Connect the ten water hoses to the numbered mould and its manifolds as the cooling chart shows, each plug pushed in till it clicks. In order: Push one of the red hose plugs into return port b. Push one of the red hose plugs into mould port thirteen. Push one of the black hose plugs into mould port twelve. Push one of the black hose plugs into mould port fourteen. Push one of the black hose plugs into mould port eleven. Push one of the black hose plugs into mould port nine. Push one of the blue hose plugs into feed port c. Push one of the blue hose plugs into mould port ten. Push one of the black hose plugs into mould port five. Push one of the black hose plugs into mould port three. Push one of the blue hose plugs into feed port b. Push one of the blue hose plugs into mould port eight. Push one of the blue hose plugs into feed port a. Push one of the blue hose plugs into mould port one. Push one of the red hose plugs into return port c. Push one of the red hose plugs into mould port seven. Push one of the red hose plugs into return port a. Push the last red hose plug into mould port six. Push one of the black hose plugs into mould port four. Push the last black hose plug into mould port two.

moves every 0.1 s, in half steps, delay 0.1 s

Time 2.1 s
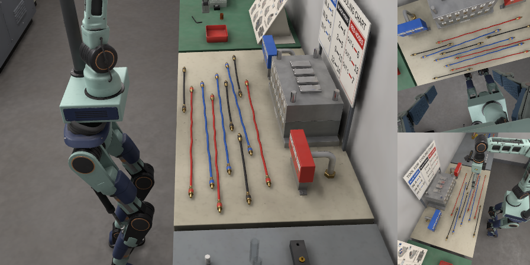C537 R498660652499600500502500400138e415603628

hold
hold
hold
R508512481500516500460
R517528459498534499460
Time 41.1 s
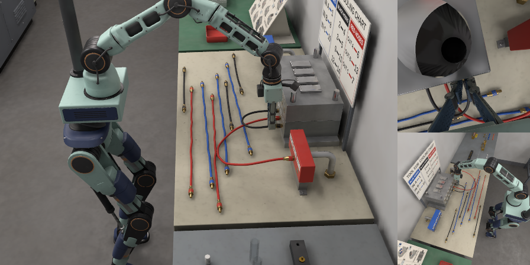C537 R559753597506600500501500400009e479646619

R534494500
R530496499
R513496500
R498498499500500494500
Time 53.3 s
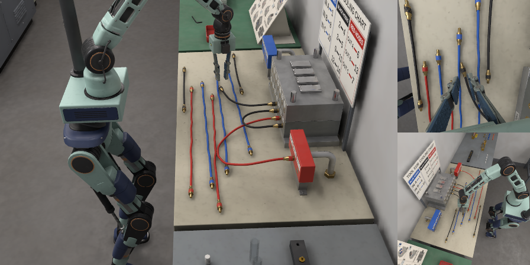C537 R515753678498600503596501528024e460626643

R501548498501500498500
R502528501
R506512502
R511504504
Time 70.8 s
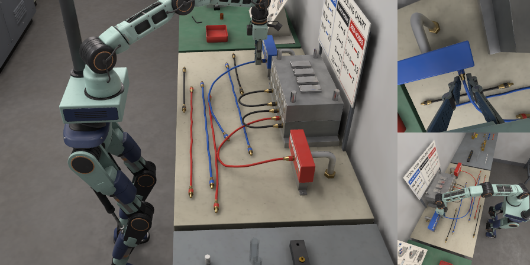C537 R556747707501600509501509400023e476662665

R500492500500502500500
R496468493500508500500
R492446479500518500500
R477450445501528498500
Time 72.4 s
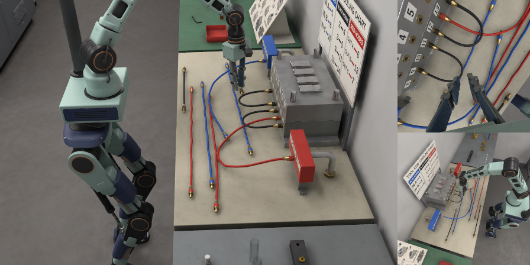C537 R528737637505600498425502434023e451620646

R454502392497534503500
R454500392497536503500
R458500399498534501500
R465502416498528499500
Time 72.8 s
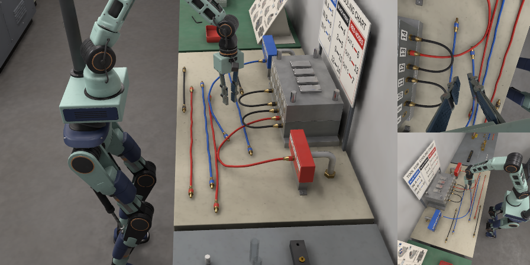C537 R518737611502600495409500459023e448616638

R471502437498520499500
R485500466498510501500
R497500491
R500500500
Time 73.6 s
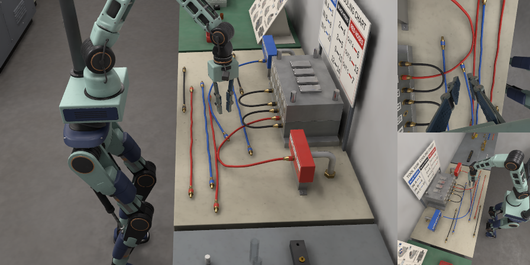C537 R514737602502600494405500468023e448616635

R500552508500500500500
R498574508
R498582506
R499578504
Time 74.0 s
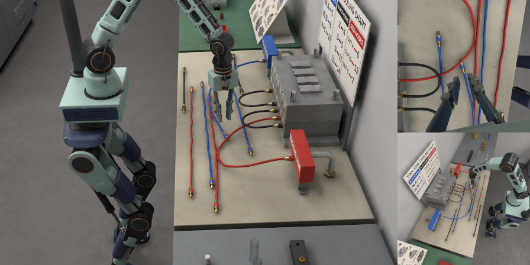C537 R514750603501600494405499468023e454620637

R499568502
R500552500
R500534500
R500516500
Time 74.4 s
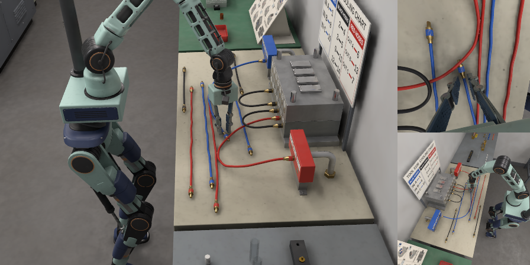C537 R514764604501600494405500469023e463627636

R499504502
hold
hold
R500500500500500500477
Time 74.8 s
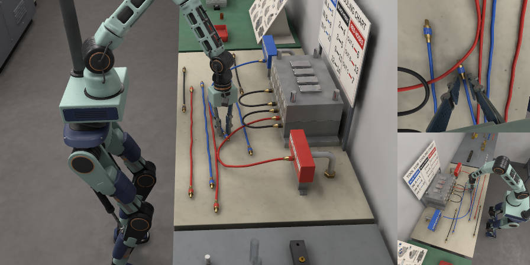C537 R514765604502600494405500468023e464628636

hold
hold
hold
hold
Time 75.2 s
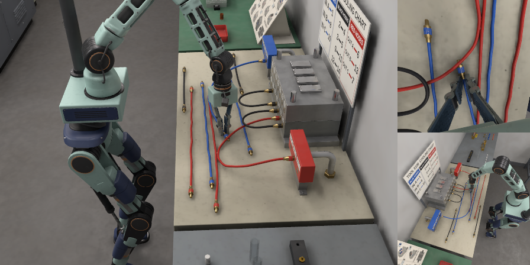C537 R514765604502600494405500468010e464628636

hold
R499498504
R494486521
R489466536500496500500
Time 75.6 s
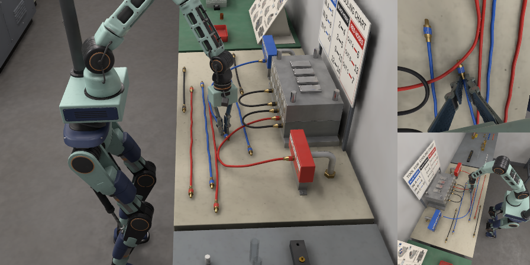C537 R513764605502600494405500468009e462626637

R496434534500486500500
R509412524500476500500
R527430535500462500500
R542462553498448501500
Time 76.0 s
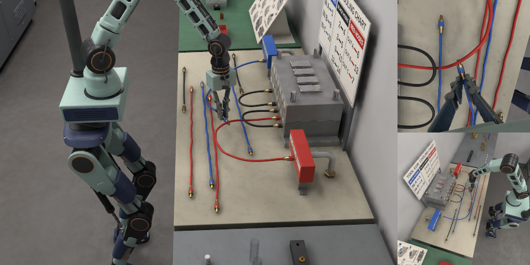C537 R515748613504600495413501451009e452619639

R553486565498440501500
R555496567500440500500
R555498567501440498500
R554496569501438496500
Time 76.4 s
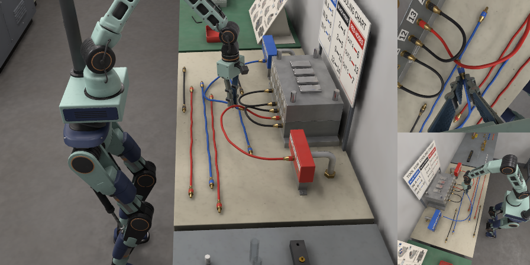C537 R526747627505600496443500418009e455621641

R552498568501438498500
R553502565501442498500
R560514558501446498500
R564526551501452498500
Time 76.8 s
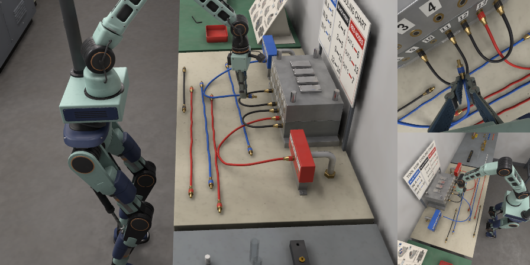C537 R538747642508600499485500401009e461627642

R555534534501470498500
R541532517501484498500
R522518505
hold
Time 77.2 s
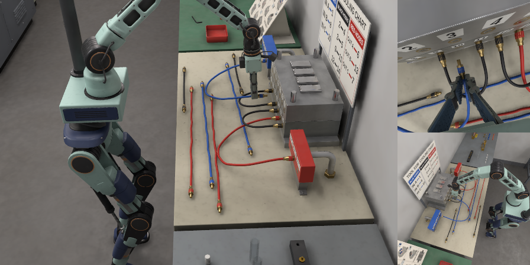C537 R547754647508600500501500400009e469634643

R500498500501500498500
hold
hold
R514500490499500502500
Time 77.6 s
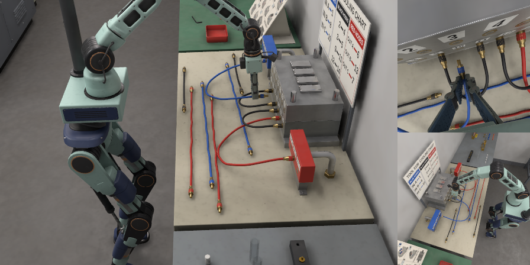C537 R547753647509600501501501400009e468634643

R529500482
R528502484499500502500
R519502491
R517500499
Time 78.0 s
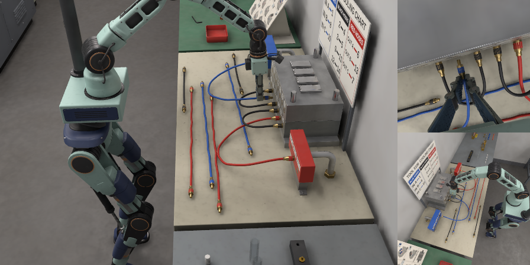C537 R552754644507600500501500400009e471637641

R519500500499500498500
R519498500
R521498498
R528496498499500496500
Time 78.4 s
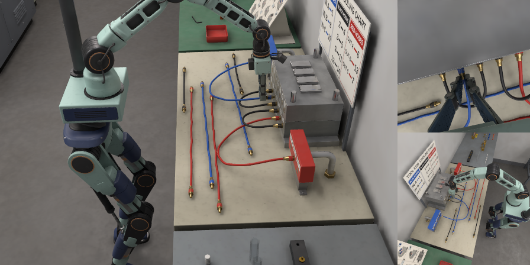C537 R555754644507600500501500400009e474641641

R530496499
R538494499
R540496500500502492500
hold
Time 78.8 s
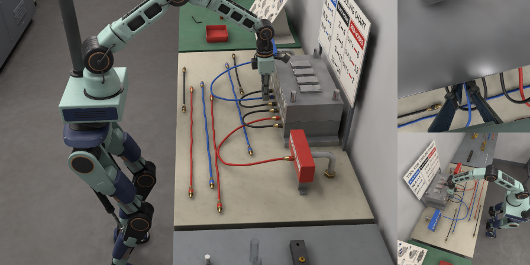C537 R557754645505600499501499400009e476644641

R528496498501500490500
R511496497500500492500e494490506
R496498499500500494500
R492498498
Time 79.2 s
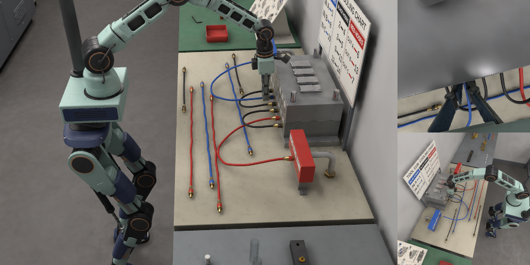C537 R557754645508600500501500400009e475642642

hold
R494498498
hold
R494500498499502502514
R496500499
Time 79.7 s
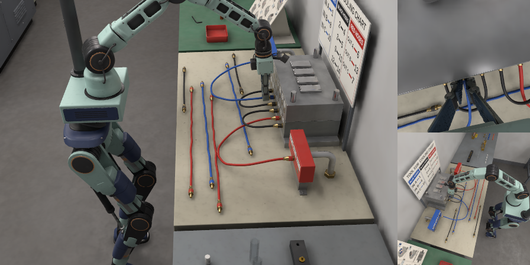C537 R557754644508600500501500400010e474641642

R501500498
R504498499502500501500
R502492501502502501500
R496464507500516500500
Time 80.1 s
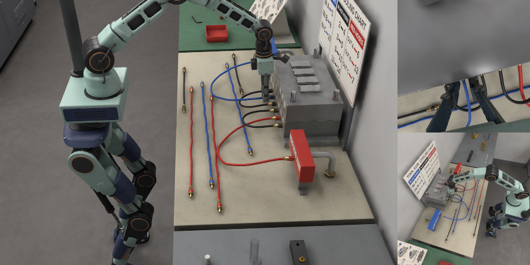C537 R557753644508600500500500400024e474642642

R491440516500532500500
R484444533500548500500
R478464545500560500500
R473482554500566500500
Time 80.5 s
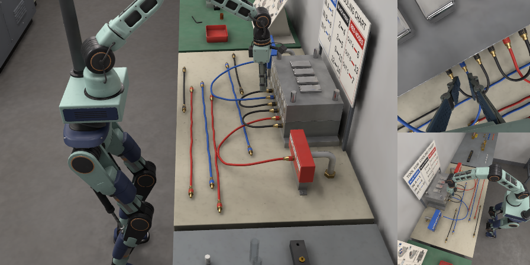C537 R554742651507600498466500406024e468637648

R470488558500568500500
R470490558502566501500
R470492558502568501500
R472492558500568500500
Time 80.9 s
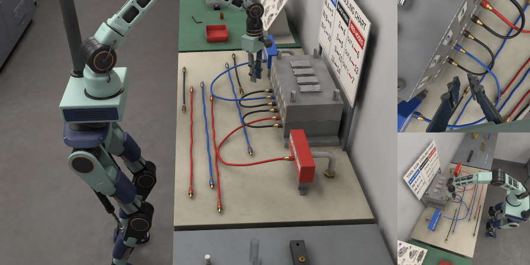C537 R548740662505600495428500430024e464636656

R471492560502566501500
R472492558502566501500
R471494554502564501500
R476496545500554500500
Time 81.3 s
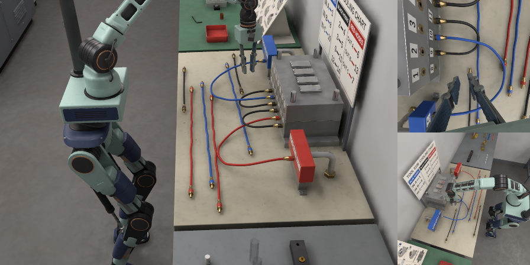C537 R541738674502600494403500475024e459637665

R483496535500540500500
R490498520502522501500
hold
hold
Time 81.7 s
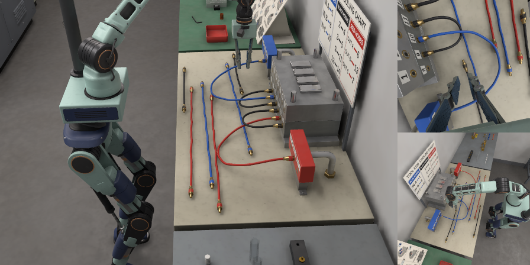C537 R537738681500600494400500500024e456638670

R500498500500500500500
hold
hold
R496528505498496499500
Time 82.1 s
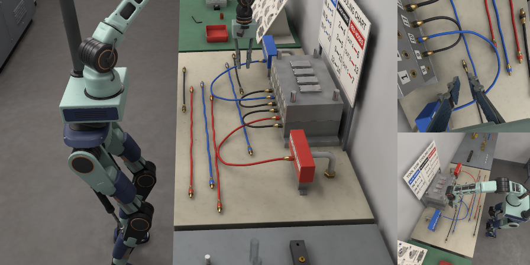C537 R537737681500600494400500500024e456638670

R491556510498492499500
R488574511498492499500
R491582508500492500500e510532522
R494578505
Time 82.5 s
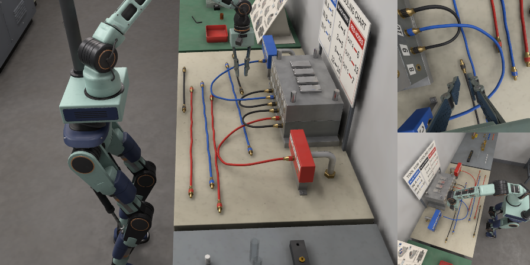C537 R535752683500600493400500494024e458643674

R498568501
R500550500
R500536500
R499518502
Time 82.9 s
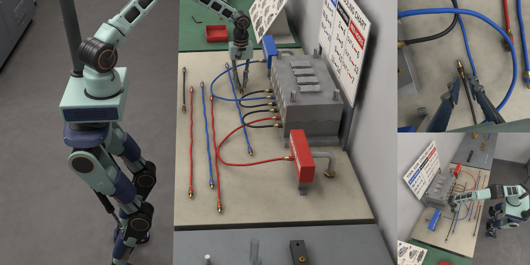C537 R535764683500600493400500494024e460649676

hold
R500500500
hold
R500500500500500500476
hold
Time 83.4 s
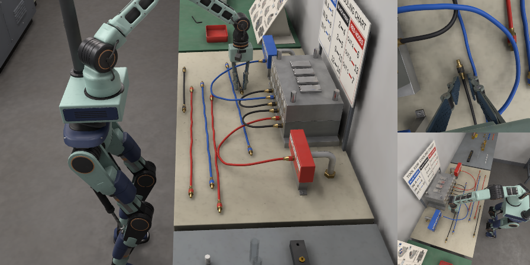C537 R535765683500600493400500494024e461649676

hold
hold
hold
hold
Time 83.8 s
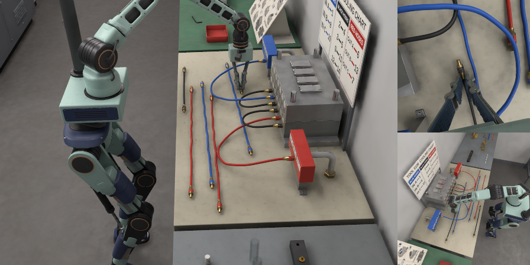C537 R535765683500600493400500494010e461649676

R500494500
R501470498
R500440494498498499500
R499418470498494499500
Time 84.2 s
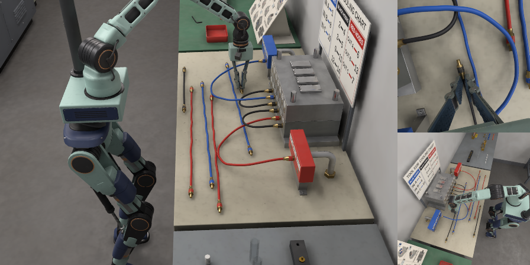C537 R535761683501600493400500493010e459645675

R496416444500492500500
R497440413502486501500
R496466392499482502500
R496480384499482502500
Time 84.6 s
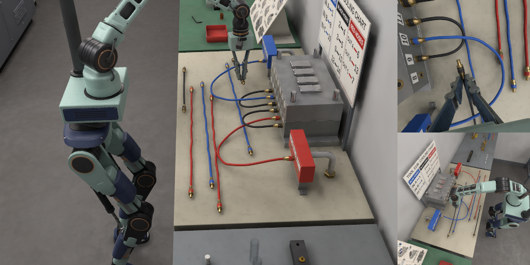C537 R535746671502600494401501486010e456635668

R496482384499480502500
R497482382498474501500
R499480389498468501500
R502478413498456501500
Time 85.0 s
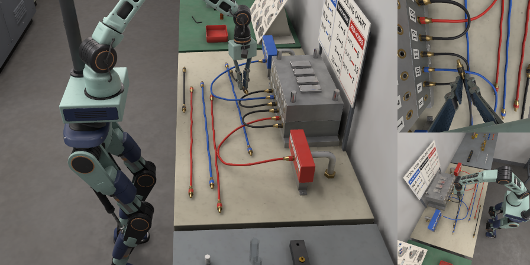C537 R534742642503600494406501467010e457627652

R506476441499444502500
R509476465500438500500
R509478478498438499500
R509478484498438499500
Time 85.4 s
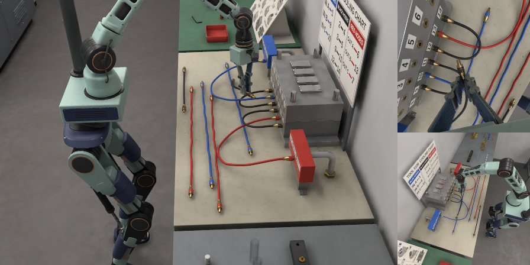C537 R536736630505600496428501430010e456623642

R511478485499438502500
R512478483499440502500e499496475
R512482483500440500500e501496477
R522492484500440500500
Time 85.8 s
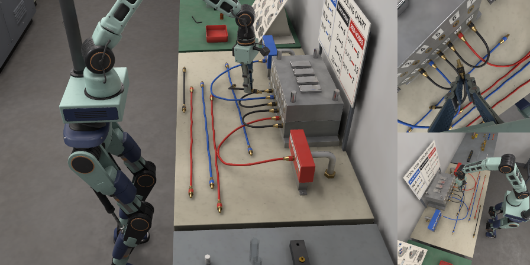C537 R539732627507600498467500405010e456621636

R531506482499446502500
R538524485499466502500
R536530490500484500500
R522520496
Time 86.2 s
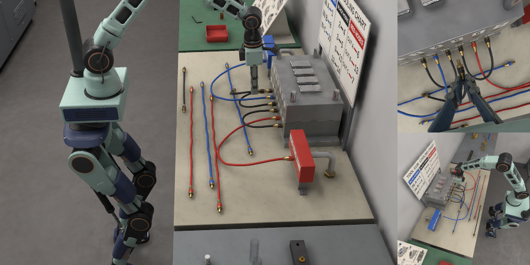C537 R546734623506600500500500400010e464627632

hold
hold
hold
R516500490
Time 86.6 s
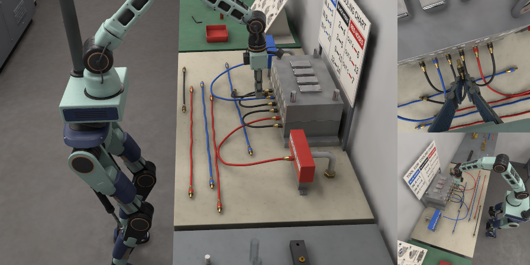C537 R547736623507600501501501400010e464627632

R529500482499500498500
R528500484
R519500493
R517500499
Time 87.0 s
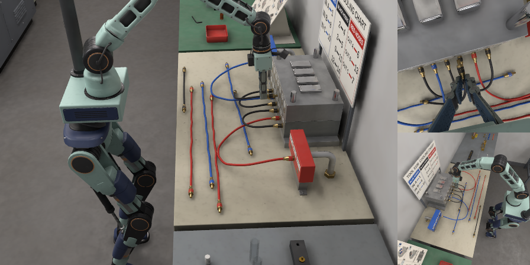C537 R553736620508600500501500400010e468630631

R517500499
R519498500
R521498498499500498500
R528496498499500496500
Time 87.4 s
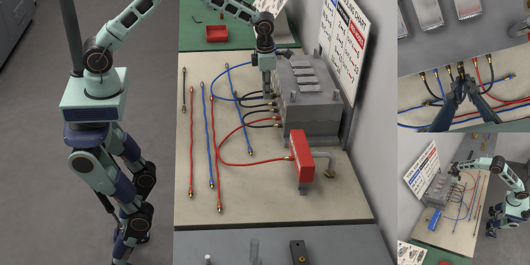C537 R555736621507600500501500400010e469633630

R530496499500500494500
R536494499
R540494500
R532494499
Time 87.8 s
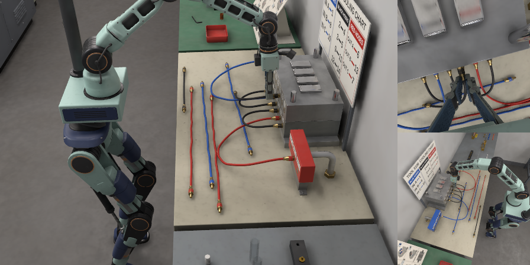C537 R558736621506600500501500400010e473636630

R528496498
R511496499
R496498499500500494500
R492498500
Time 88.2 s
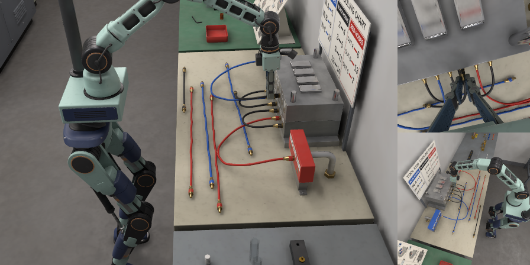C537 R558736621507600500501500400010e472635630

hold
hold
R498498499500500500514
R501498498
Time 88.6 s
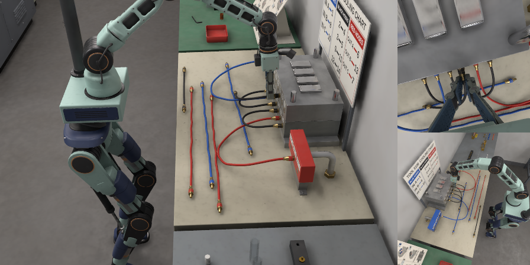C537 R558736621509600500501500400010e471634630

R502496499
R501494502499498502500
R495468509499486502500
R489446522499472502500
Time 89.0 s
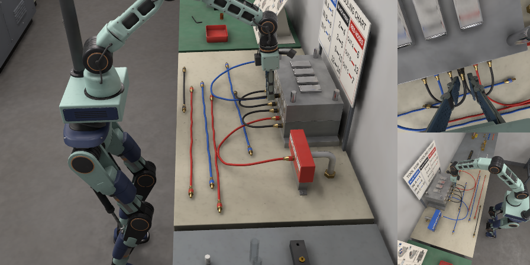C537 R558734621508600500503500400024e470633630

R476456545498454506500
R464484569497440510500
R458506581496436513500
R455514585494436513500
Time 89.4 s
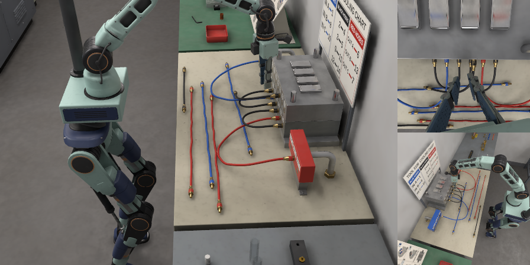C537 R553727630504600501534499406024e466629631

R455518586493436510500
R452516588493436510500
R455516585491438510500
R455518585489438507500
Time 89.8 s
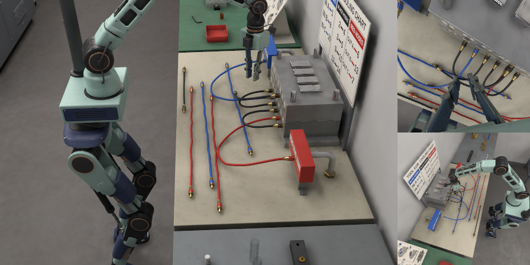C537 R542730649497600496575499434024e464628638

R455518585489436507500
R459514579490440505500
R467514567491450503500
R473510552493462502500
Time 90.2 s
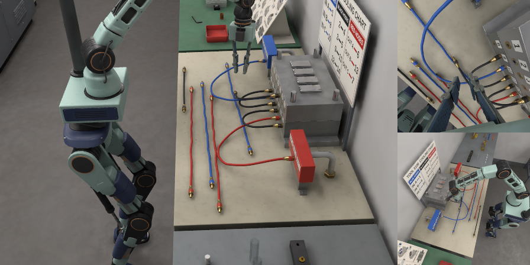C537 R532734666497599486597500476024e460627646

R485506527498480501500
R496502507500494500500
hold
hold
